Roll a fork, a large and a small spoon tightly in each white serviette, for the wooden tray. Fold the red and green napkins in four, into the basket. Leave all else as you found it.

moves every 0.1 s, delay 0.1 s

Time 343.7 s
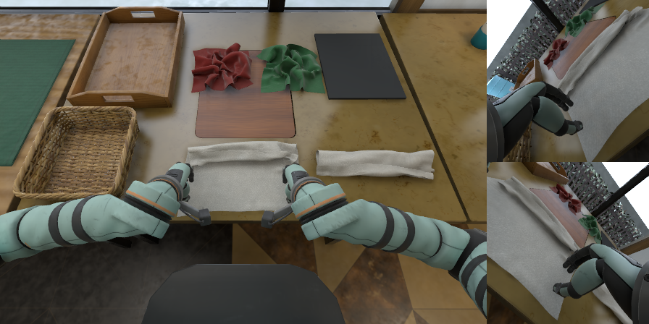C562 R532628299500600503499497600031t512518604i518561605m503561605e603606261 L474629299499600503501503400031t513482605i518439606m503439606e402598261 E500552

R500503490 L501503485
R500503491 L501503486
R500503492 L501503487
R500503494 L501503492
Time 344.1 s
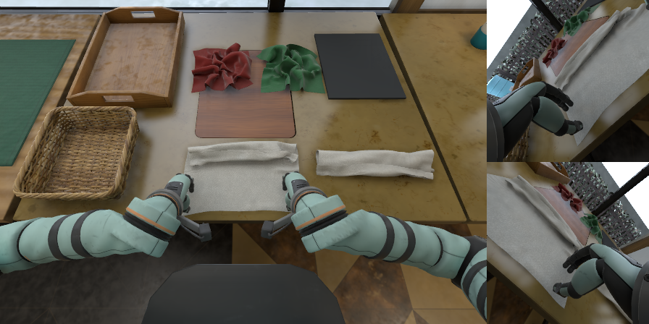C562 R532630296500600503499497600031t512518604i518561605m503561605e603607259 L475630294500600503501503400031t513482605i518439606m503439606e402600258 E500552

R501503497 L500503497
R501503500 L500504499
R500503500 L500504499
R500503499 L500503499
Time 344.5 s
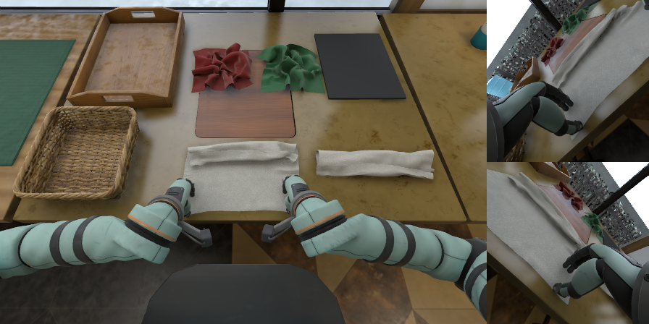C562 R532632296500600503499497600031t512518604i518561605m503561605e604607258 L475632293500600503501503400031t513482605i518439606m503439606e402600258 E500552

R500503499 L500504499
R500503499
Rt501499500
hold
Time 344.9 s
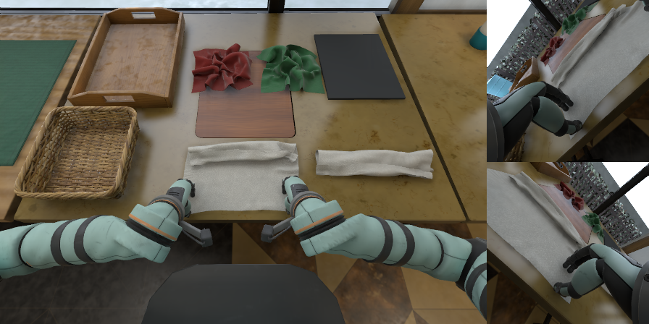C562 R532633296500600503499497600030t512519604i518561605m503561605e604607259 L475633294500600503501503400030t512481604i518439606m503439606e402600259 E500552

Lt501502500
Rt501498501
R500501500 L500502500
Rt501498501 L500501500
Rt501498501 Lt501502501
R500501499
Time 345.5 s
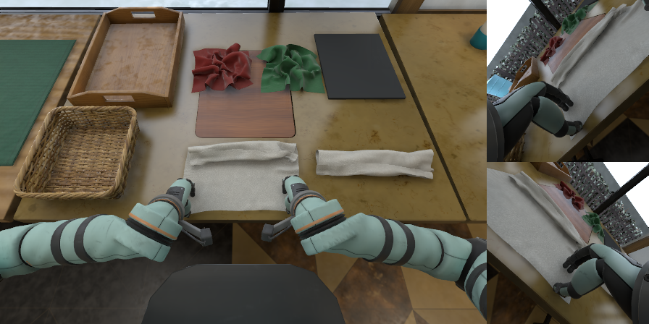C562 R532633296500600502499498600031t512518604i518561605m503561605e604607259 L475632293500600502501502400031t513483604i518439606m503439606e402600258 E500552

L500501499
hold
L500501499
hold
Rt501502500i500499500m500498500 Lt500498501i500504500m500504500
Rt500505500i500496500m500495500 Lt500495500i500506500m500506500
Lt500495500i500506500m500506500
R500501500t500505500i500496500m500495500 Lt500494500i500506500m500506500
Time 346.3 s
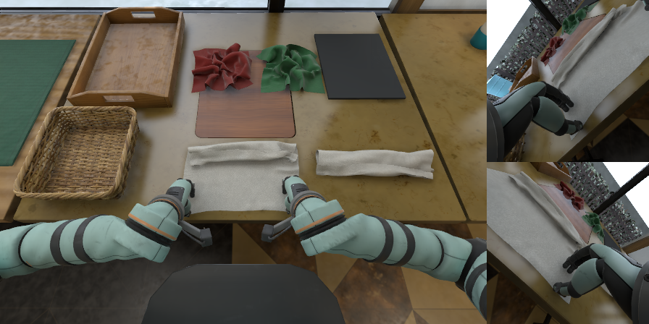C562 R532633296500600502499498600027t512519605i518559605m503558605e604607259 L475632293500600503501503400025t512481605i518443606m503443606e402601258 E500552

Rt500505500i500496500m500495500 L500501500t500494500i500506500m500506500
Rt501505500m500495500 Lt500495500i500506500m500506500
Rt501505500i500497500m500495500 Lt500494500i500506500m500506500
Rt501505500i500497500m500495500 Lt500494500i500506500m500506500
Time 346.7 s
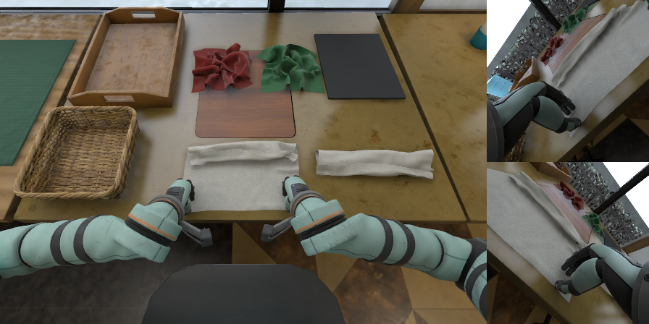C562 R532632296500600502499498600017t512524605i518555605m503552605e604607259 L475632293500600503501503400013t512476605i518450606m503450606e402601258 E500552

Rt500505500i500497500m500495500 Lt501494500i500507500m500506500
Rt500505500i500496500m500495500 Lt501494499i500507499m500506499
Rt500505500m500495500 Lt501494499i500507498m500507499
Rt500505500i500496500m500495500 Lt500494499i500506498m500506499
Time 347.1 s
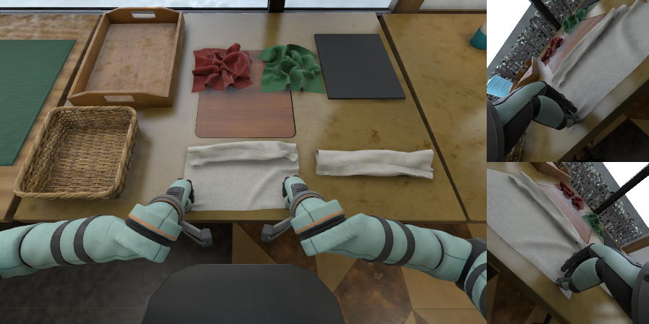C562 R532633296500600503499497600007t512529605i518551605m503546605e604607259 L475632293500600503501503400000t512470605i518457606m503457606e402601258 E500552

Rt500505500i500496501m500495500 Lt500497500i500503499m500503500
Rt500505500m500495500 Lt501493498i499505498m500502498
Rt500506500i500495500m500495500 Lt501487496i498508497m501504498
Rt500506500i500493499 Lt502484494i498511495m501505497
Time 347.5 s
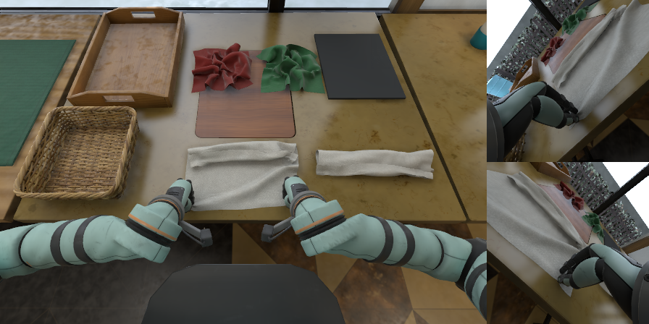C562 R532633296500600503499497600000t512534605i518547606m503541606e604607259 L475632293500600503501503400000t512469605i518459605m503460605e402601258 E500552

Rt500506499i500493499
Ri500494499
R500502499t501508498i500497499m500497499
Rt501514496i499494498m500496498
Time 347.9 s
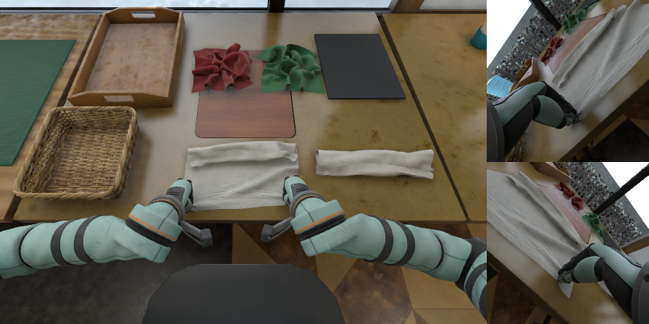C562 R532632296500600503499497600000t512535606i518542606m503539606e604607259 L475632293500600503501503400000t512469605i516459605m504460605e402601258 E500552

Rt502519494i499491497m501494497
R500501500t502520493i499490496
hold
Ri498490496
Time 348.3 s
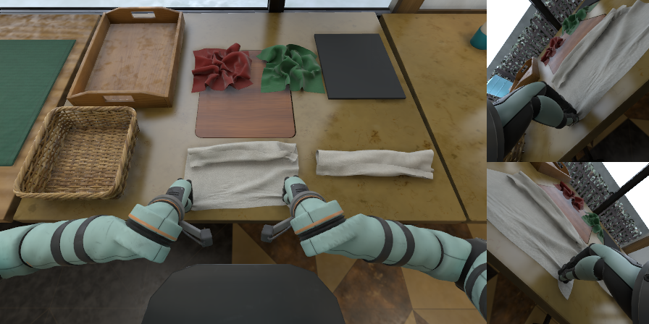C562 R532633296500600503499497600000t512539605i519542606m504538605e604607259 L475632293500600503501503400000t512470605i515459605m504460605e402601258 E500552

hold
hold
hold
L499502499
R500500499
L500501499
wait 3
